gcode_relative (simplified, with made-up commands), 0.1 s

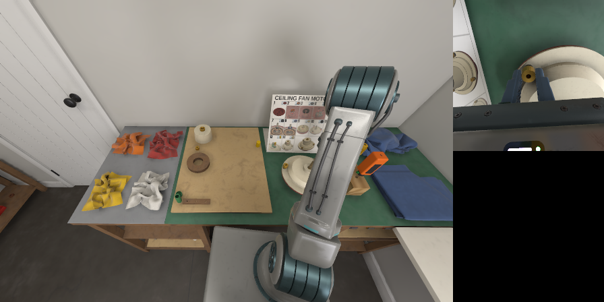R 519 -232 90, 0 0 -100, -99 -13 0, 20. Base. Camera 0 158 717, 64 7 -77, 10 -99 0

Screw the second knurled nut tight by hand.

G91 G1 X0.0 Y0.0 Z0.0 A0.0 B0.0 C0.0 S0.0
